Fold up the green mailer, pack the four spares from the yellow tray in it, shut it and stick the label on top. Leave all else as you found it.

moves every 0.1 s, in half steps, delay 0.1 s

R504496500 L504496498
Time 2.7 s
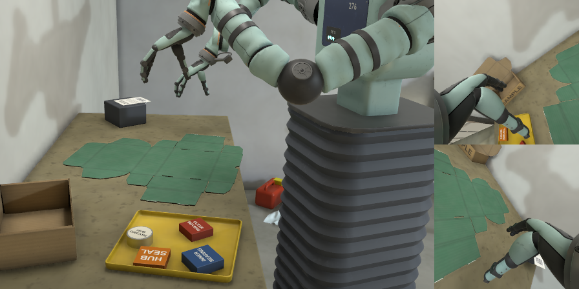C519 R479595650500600500406500467081t513490603i518589604m503590605e545505695 L469556527500600500594500533081t513510603i518411604m503411605e540548491

hold
R502494500
Re496490494 L502496500e494506504
Re498492492 Le490512504
R504496496e506506496 L504496498e488516504
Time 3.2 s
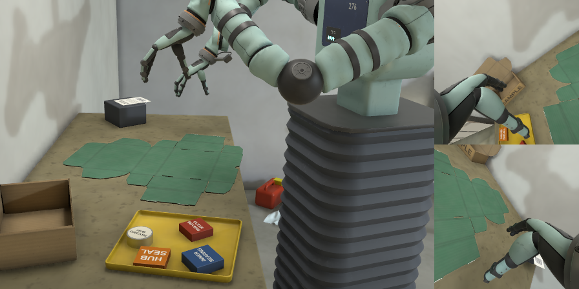C519 R479595650500600500406500467081t513490603i518589604m503590605e545504694 L469555527500600500594500533081t513510603i518411604m503411605e539548491

Re516520504 Le486516504
Re524534509 Le484516506
Re528542509 Le482520509
Re528542509 Le480520509
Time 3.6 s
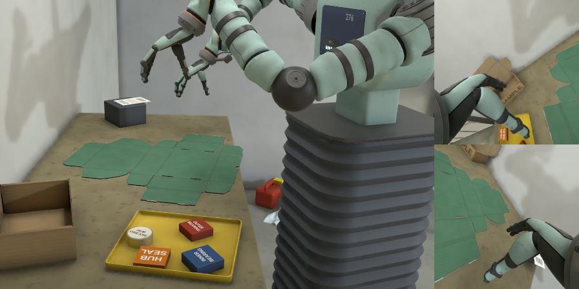C519 R479595650501600500406500467081t513490603i518589604m503590605e550510695 L469555526500600500594500533081t513510603i518411604m503411605e536554492

Re526544507 L502494500e480520507
Re524542505 Le478518507
Re522544503 Le478520505
Re522548503 L504496498e478516501
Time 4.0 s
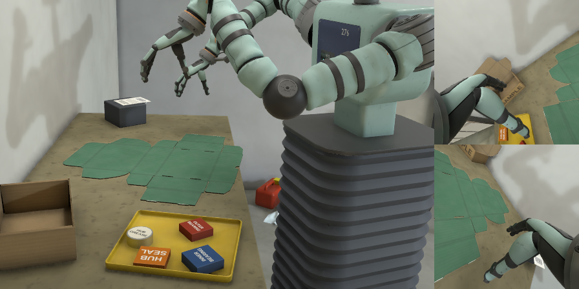C519 R479595650500600500406500467081t513490603i518589604m503590605e556520697 L469555527500600500594500533081t513510603i518411604m503411605e531559493

Re520548503 Le478508493
Re518546501 Le478500485
Re516546500 Le479492477
R502498498e512542498 Le481488475
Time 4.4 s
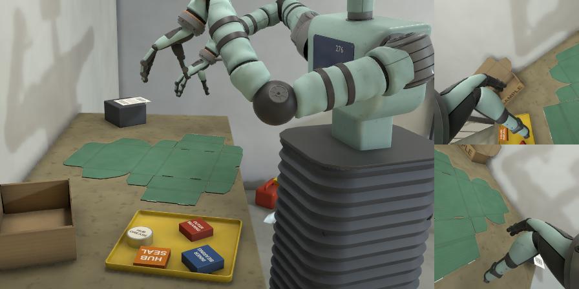C519 R479595650500600500406500467081t513490603i518589604m503590605e559528697 L469555527500600500594500533081t513510603i518411604m503411605e528559491

Re508536498 Le485488478
Re506530498 Le487490482
Re504524498 L504498500e490494488
Re502518498 Le492500492
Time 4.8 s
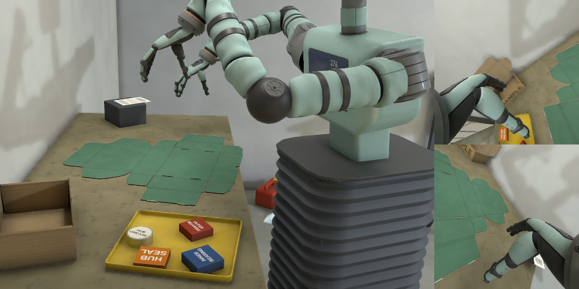C519 R479595650500600500406500467081t513490603i518589604m503590605e562538697 L469555527500600500594500533081t513510603i518411604m503411605e524556484

hold
R502500500
L504498498
hold
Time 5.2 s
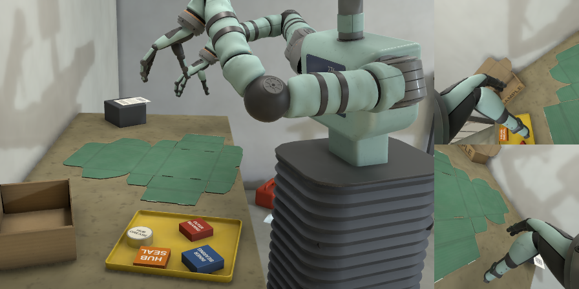C519 R479595650500600500406500467081t513490603i518589604m503590605e563539696 L469555527500600500594500533081t513510603i518411604m503411605e523555484

R504498498
hold
hold
B499500498
B496501490
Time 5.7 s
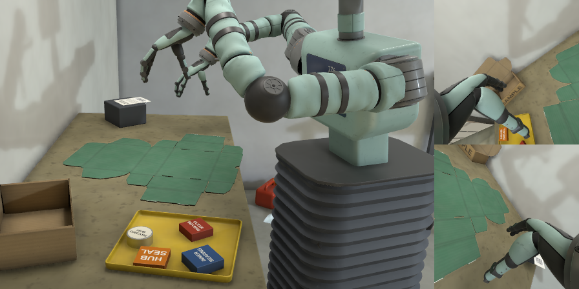C519 R479595650500600500406500467081t513490603i518589604m503590605e563539697 L469555526500600500594500533081t513510603i518411604m503411605e523556484

B491503476
B485506462
B481508450
B477509440
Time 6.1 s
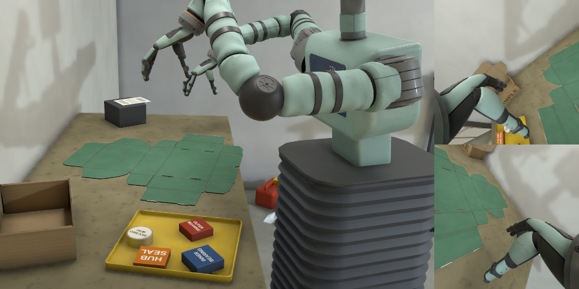C519 R488595657501600500404501473081t513490603i518589604m503590605e576539698 L469556535501600500596499527081t513510603i518411604m503411605e522555488

B474510433
B473511430
B474511430
B475511433
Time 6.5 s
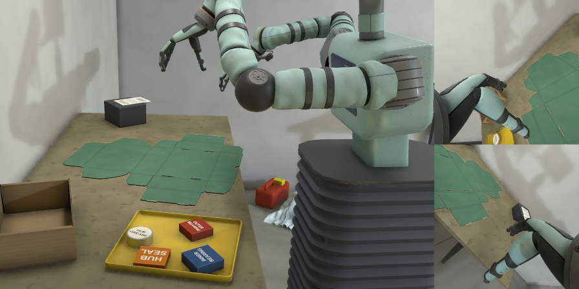C519 R521595676500600500400500493081t513490603i518589604m503590605e614539698 L478555559500600500600500507081t513510603i518411604m503411605e519556503

B477509441
B481507451
B486506463
B491504477
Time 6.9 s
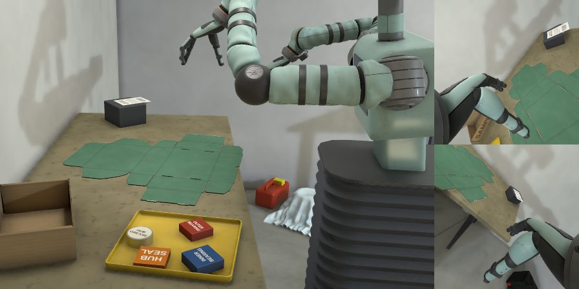C519 R555595687500600500401500513081t513490603i518589604m503590605e652539690 L490555581500600500599500487081t513510603i518411604m503411605e519556520

B497501491
hold
hold
hold
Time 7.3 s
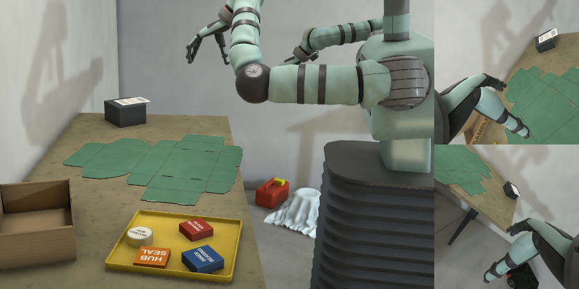C519 R559595688500600500401500515081t513490603i518589604m503590605e654539689 L492555584500600500599500485081t513510603i518411604m503411605e519556521

hold
hold
hold
hold
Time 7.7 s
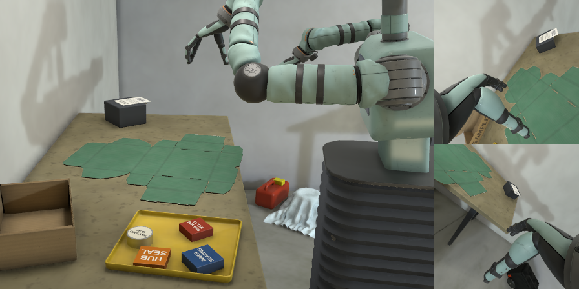C519 R559595688500600500401500515081t513490603i518589604m503590605e655539689 L492555584500600500599500485081t513510603i518411604m503411605e519556521

hold
hold
R504500496
R506504492500502496500e496512504
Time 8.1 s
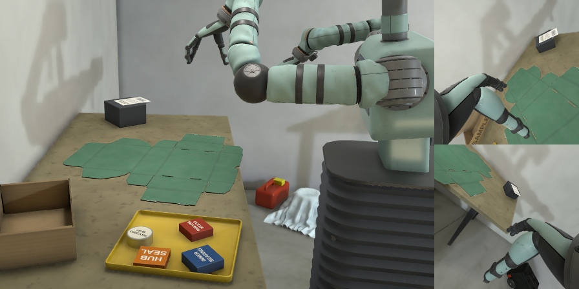C519 R559595688500600500401500515081t513490603i518589604m503590605e655539689 L491556584500600500599500485081t513510603i518411604m503411605e519556521

R506508490500502494500e492520506
R504514486500502492500e490528510
R502518484500502490500e484534512
R501520482500502490500e478538511
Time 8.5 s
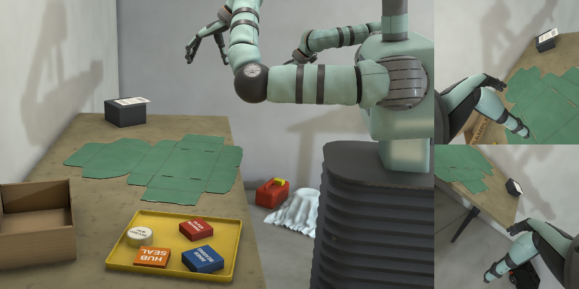C519 R560598686504600499402504517081t513490603i518589604m503590605e654543690 L491555584500600500599500485081t513510603i518411604m503411605e519556521

R499522476502502488500e474548513
R495520474506502488500e466552515
R491518474508500488500e462548517
R489514474512500488500e450548515 Le502502504
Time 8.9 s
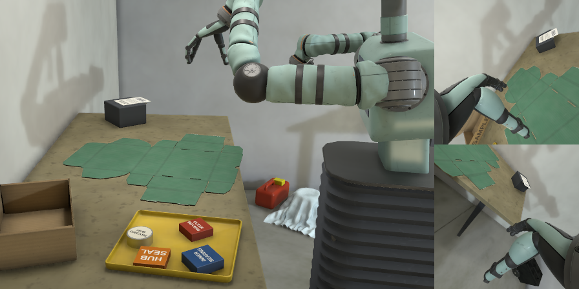C519 R559603682513599501403513519081t513490603i518589604m503590605e649553693 L491556584500600500599500485081t513510603i518411604m503411605e519556521

R483508472516500490500e444552516
R473502473520498493500e432548514
R467496471520498495500e426544512
R467500457510502496500e420554506
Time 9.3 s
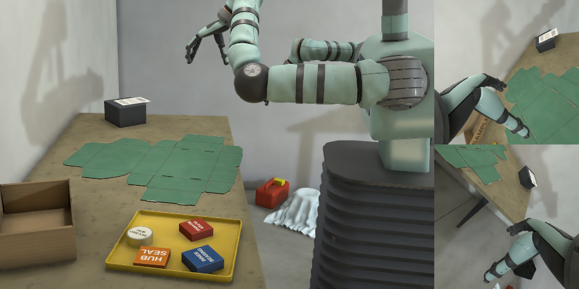C519 R555606677521597512404518520081t513490603i518589604m503590605e637564696 L492555584500600500599500485081t513510603i518411604m503411605e519556521

R468506437500502496500e416558500
R464504425498498498500e408556495
R452498419496498504500e398554485
R433494406488502510500e389554477
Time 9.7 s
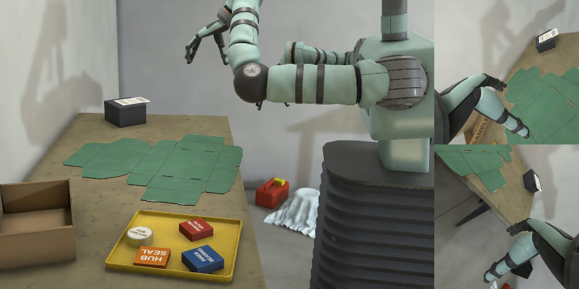C519 R548608665524596516404520521081t513490603i518589604m503590605e618575697 L491556584500600500599500485081t513510603i518411604m503411605e519556520

R423486394482504517500e381548463
R423478386483502519500e381538455
R431472384485500518500e382522449
R441466388489498518500e390508447
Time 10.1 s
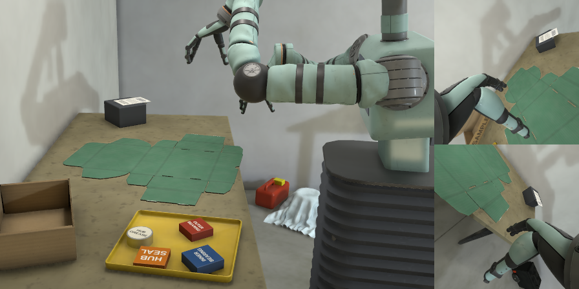C519 R529605639513599505403512521081t513490603i518589604m503590605e585585687 L491556584500600500599500485081t513510603i518411604m503411605e519556520

R453462393493496518500
R465462405494494516500
R474466417496494516500
R482470430498496514500
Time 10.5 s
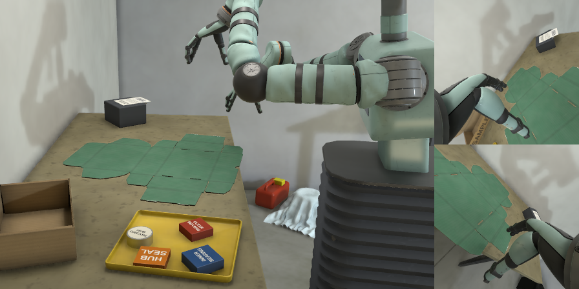C519 R520599619502600502402502518081t513490603i518589604m503590605e569583678 L491556584500600500599500485081t513510603i518411604m503411605e519555520

R488476446498496510500
R495482464500496506500
R499488480500498504500
hold
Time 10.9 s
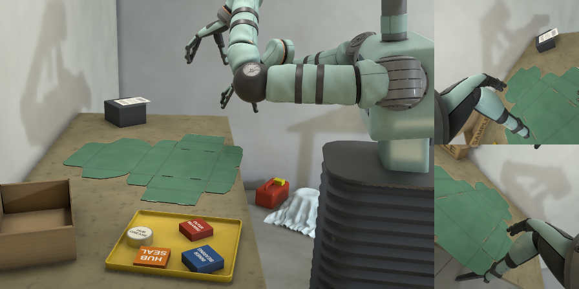C519 R516594607494600502401494515081t513490603i518589604m503590605e559579670 L491556584500600500599500485081t513510603i518411604m503411605e519555520

hold
hold
hold
hold
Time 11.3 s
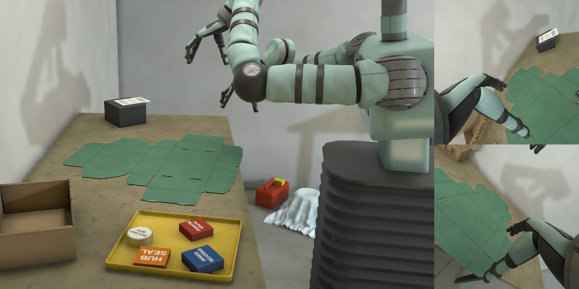C519 R516594607493600501401493515081t513490603i518589604m503590605e559579670 L491556584500600500599500485081t513510603i518411604m503411605e519555520

R504494496
hold
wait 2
Rt504502501i500502499
Rt528520501i501511495m500507499
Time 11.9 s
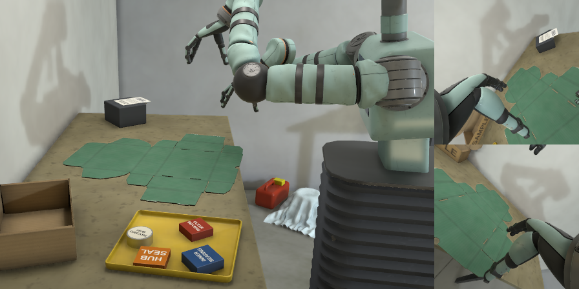C519 R516594607493600501401493515081t513490603i518589604m503590605e559579670 L491556584500600500599500485081t513510603i518411604m503411605e519555520

Rt548546491i502519490m500517496
Rt544568474i504528480m500532486
Rt513575461m500530483
Rt489556468m500516490
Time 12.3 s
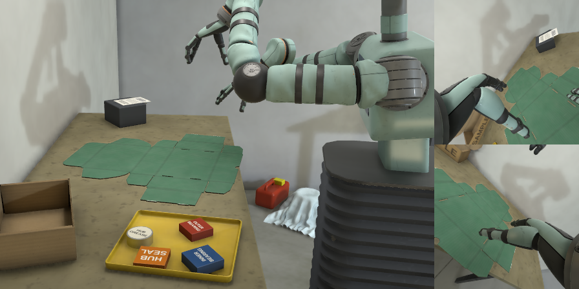C519 R516594607493600501401493515050t568555581i521614589m503620594e559579670 L491556584500600500599500485081t513510603i518411604m503411605e519555520

Rm500508493
Rt487512494i501503497m500504496
Rt492505498i501503497
R500500494 L502500494500502500500t500495501i500505501m500506500
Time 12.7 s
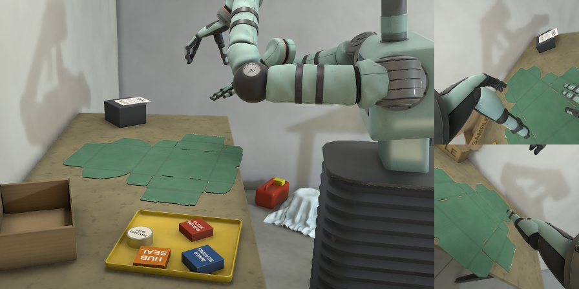C519 R516594607493600501401493515026t550585564i522619584m503628587e559579670 L491556584500600500599500485081t513510603i518411604m503411605e519555520

R496508486t497502499i500502497 L502506490500506500500t500489501i500511501m500511500
R489520474i500502497 L498516484500514502500t500492501i500512501m500512500e506544496
R481532463 L493528474498522502500t500495500i500504500m500505500e510566492
R473544451t501500500 L493538464498528502500t500496500i500503500m500504500e514578486
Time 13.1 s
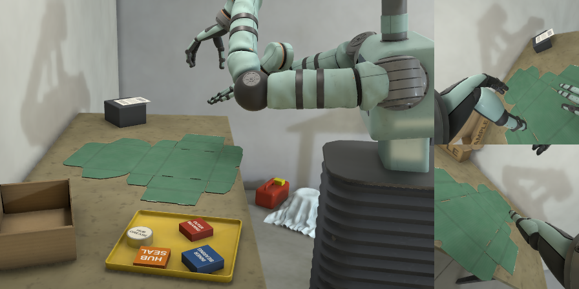C519 R514597603494600501401493515024t547587563i522619583m503629586e558581667 L491559582499600500597501477067t513501605i518423606m504422605e519560519

R466552441 L491544460498532502500t500491501i500505500e515578476
R464556435500500502500t499500500 L489546458498534502500t500498500i500501500e517566463
R464558435t498501500 L491546458498536504500t500493500i500504500m500503500e517558455
R468558441t497501500 L491544460498536504500t501483499i500510500m500506500
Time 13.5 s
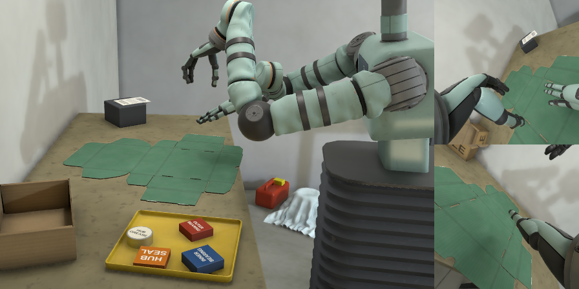C519 R506610590494600501401494515024t548587562i522619583m503629586e555590655 L488569573498600499589502454059t513496605i518425606m504424605e523576513

R473560449t496501500 L491546462496536502500t500502500i500499500m500499500
R479556461t499500500 L491546462496536502500m500498500
R485548474t502499500e497504482 L489546462498536502500m500497500
R494538486 L489548462498536504500
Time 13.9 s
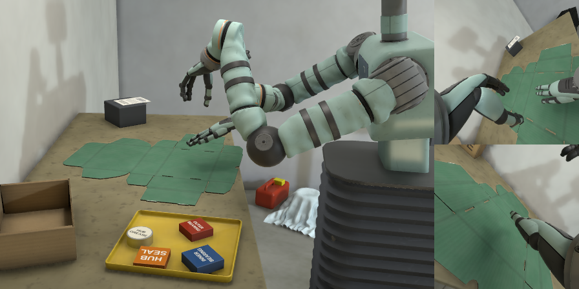C519 R500623580494600502401494515023t544588562i522619583m503629586e553594645 L485580565495600498573502431056t513494605i518426606m504425605e528588506

R498524494 L489548460496536504500
R502512498t501500500 L491546460496536502500
L491544462498534502500e522528485
R502498502 L489546462498534504500e522526491
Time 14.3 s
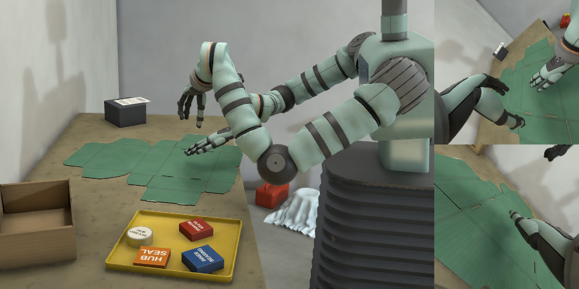C519 R499628578493600501401493515024t547587562i522619583m503629586e554595644 L482591556493600498551502414060t513497605i518425606m504425605e533596500

L489546462496536504500e518520489
L491546462496536502500
L491546462498536502500
L489544464498534504500
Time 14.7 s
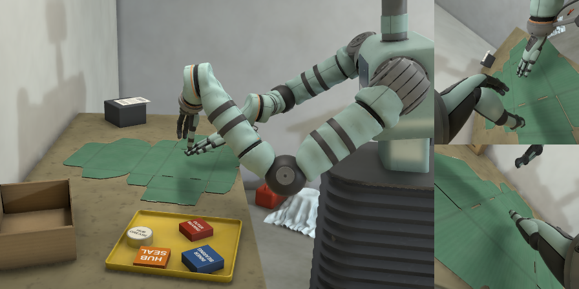C519 R499628579493600501401493515024t547587562i522619583m503629586e554595644 L479602547490600499526502404060t513497605i518425606m504425605e538601497

L491540466498530504500
L493530474498524502500
L495520482498516502500
L500510490498510502500
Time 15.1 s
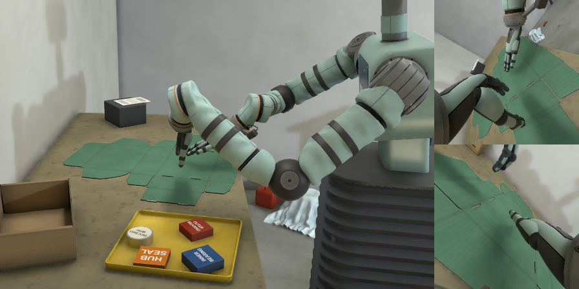C519 R499628579493600501401493515024t547587562i522619583m503629586e554595644 L477611541488599501505502400060t513497605i518425606m504425605e539602494

hold
hold
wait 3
R502498502 L504494502
hold
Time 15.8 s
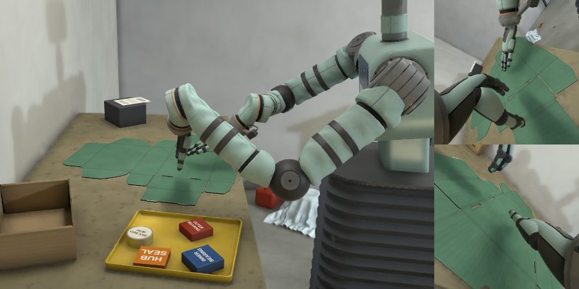C519 R499629579493600501401493515024t547587562i522619583m503629586e554595644 L477612540488599501502501400060t513497605i518425606m504425605e539602494

hold
L502496500
hold
R502498502
R502510502
R500524502
R500530502
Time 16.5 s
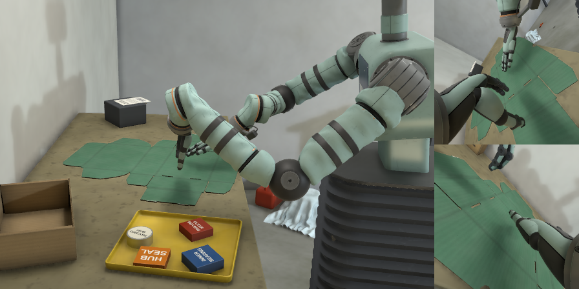C519 R499630579493600501401493515024t547587562i522619583m503629586e554596644 L477611540488599501502501400060t513497605i518425606m504425605e539602494

R500532502
R502526502
R504518500m500501499
R506512500i500501499m501499501
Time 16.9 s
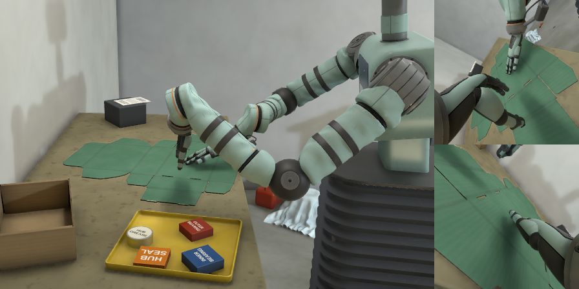C519 R499636579492600501401492515025t547587562i522620582m503631584e556597644 L477611540488599501502501400060t513497605i518425606m504425605e539602494

R510508500i500497503m501498502
R516506500i500497503m501497504e502502502
R524504497i500498502e502502502
R524502497i500497503
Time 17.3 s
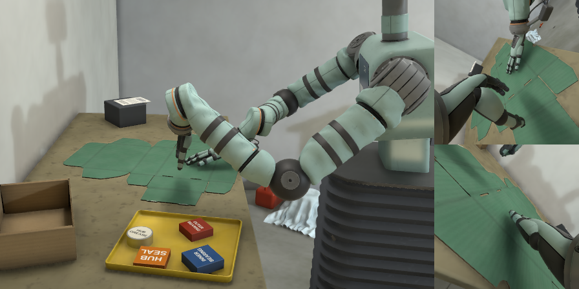C519 R500638579491600501402491515028t547587562i522623578m504634579e556598644 L477612540488599501502501400060t513497605i518425606m504425605e539602494

R520502497m500494508
R514502500m500492509
R508502500i500497503m500492510
hold
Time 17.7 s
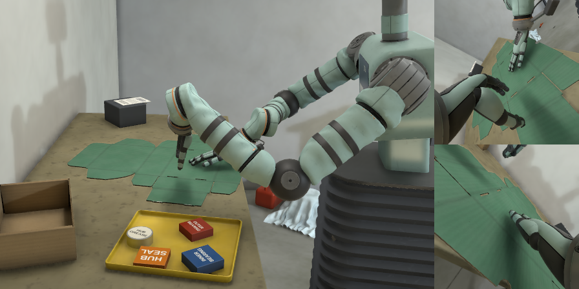C519 R504638578491600501402491515028t547587562i523623578m504634579e557599645 L477611540488599501502501400060t513497605i518425606m504425605e539602494

Ri500497504m500491510
R504502500m500490511
R504496500m500490511
R504486502i500496505m500487513
R506470504i500496505m501488512
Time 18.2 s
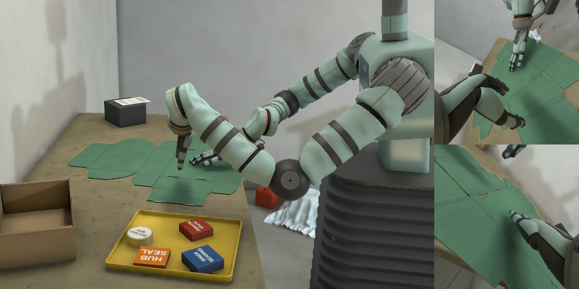C519 R504637578491600501402491515026t547587562i522621581m504631583e557599645 L477611540488599501502501400060t513497605i518425606m504425605e539602494

R508454510i500498502m500489510
R508438516i500501499m500493506
R511432520i500502497m500504497e492482514
R511446518i500502498m500508494e492484512
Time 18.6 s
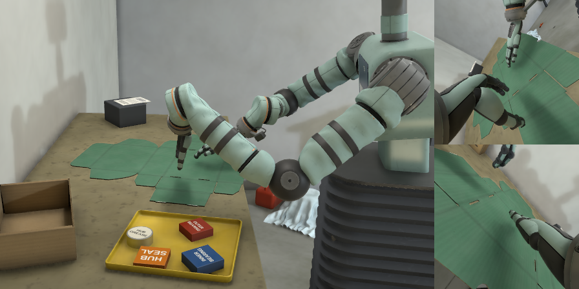C519 R505628580493600501401493515019t547587562i522618584m504619594e557598646 L477611540488599501502501400060t513497605i518425606m504425605e539602494

R506462514m500507494e494490508
R504478508m500505495
hold
hold
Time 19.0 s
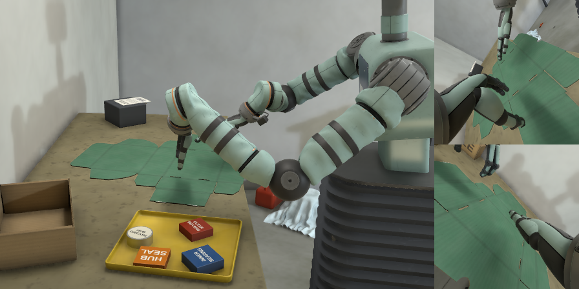C519 R506620583493600501401493515024t547587562i522620581m504627588e556596648 L477611540488599501502501400060t513497605i518425606m504425605e539602494

hold
Rt502499501i500499501
Rt515486508i499493507m500496504
Rt518462524i497485514m500484513
Rt502438536i496478517m500474516
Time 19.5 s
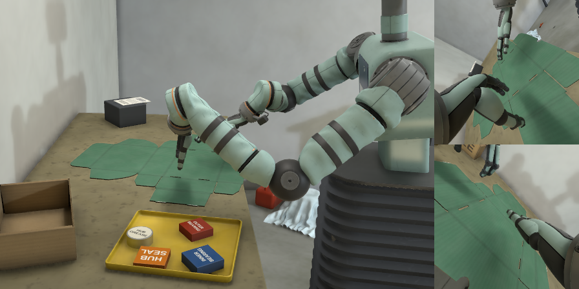C519 R506620583493600501401493515028t555581567i522616586m504626589e556596648 L477611540488599501502501400060t513497605i518425606m504425605e539602494

Rt468424535i497479515m500468514
R502496500t454440520i498484509m500477507
Rt460464506i499490505m499487503
Rt478480497
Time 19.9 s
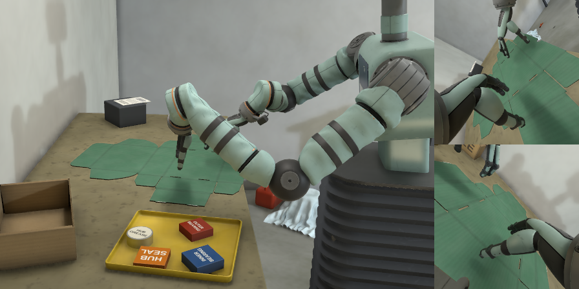C519 R506620583493600501401493515076t529504606i518592603m504592605e556596648 L477611540488599501502501400060t513497605i518425606m504425605e539602494

Rt491489497m500498500
R508496502500500502500t495503500i500495502m500494500 L504496508
R518494503500498506500t497508501i500489501m500489500 L505498520e499502520
R530490509500494514500i500489501m500488500 L507502538e497504532
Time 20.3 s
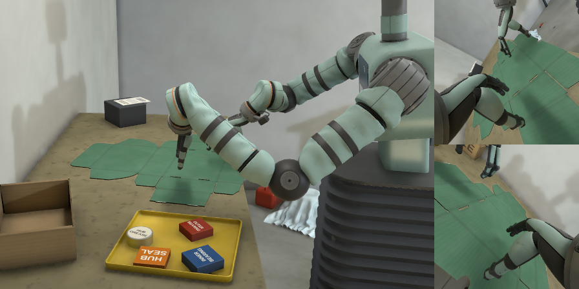C519 R508619583491600501401491514076t513496604i518584606m503584605e557597649 L477612542488599501502501400060t513497605i518425606m504425605e539603495

R546486515501492522500t500505500i500496500m500495500 L510504562e497504542
R556492516503490526500t500504500i500497500m500496500 L512506582e498502554
R554504514503488530500t500502500i500498500m500499500 L513508596e498500562
R544518511503488532500t500513500i500490500m500494499 L515512598500500500500e496496554
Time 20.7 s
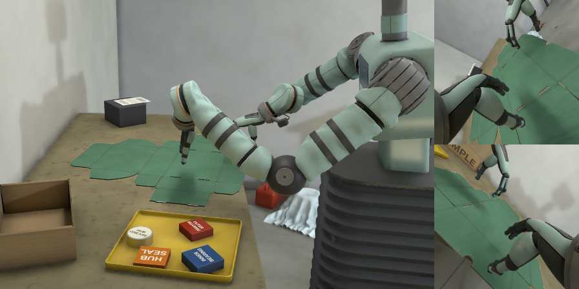C519 R516618586474597501404474508064t513501605i518578606m503577605e561598654 L479613556488599500502501400060t513497605i518425606m504425605e539603503

R530530505503488530500t500501500i500499500m500499500 L513514594e489488530
R518532501501488524500t501510500i500495500m500496500 L510520578e488486516
R510526500500492516500t500495500i500503500m500501501 L508526554e494494514
R506514498500496508500m500501500 L507528534e500498508
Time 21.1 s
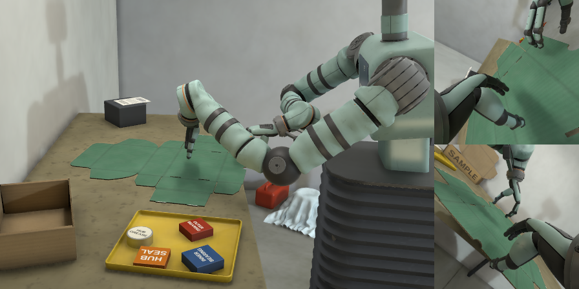C519 R522625587454589499411454499052t513509605i518572606m503574605e567598663 L481619576488599500502500400060t513497605i518425606m504424605e537601511

R504504498500498504500 L504522514e500500498
L502514502e500500494
hold
hold
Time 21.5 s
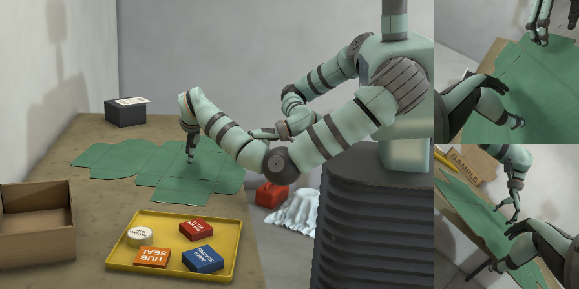C519 R522626587453588498412453498060t512503605i518575606m503575605e567598663 L481623578488599500502501400060t513497605i518425606m504424605e537602511

hold
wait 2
L502498496
hold
hold
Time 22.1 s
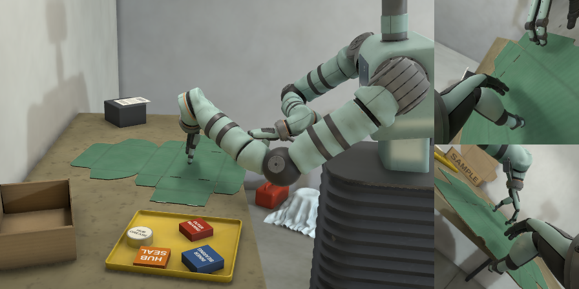C519 R522626587453588499412453498060t513503605i518575606m503576605e567598663 L481623578488599500502501400060t513497605i518425606m504424605e538602510

hold
R502504500 L504506500
R500510500 L504516500
R500516500 L502524498
R500522500 L502528498
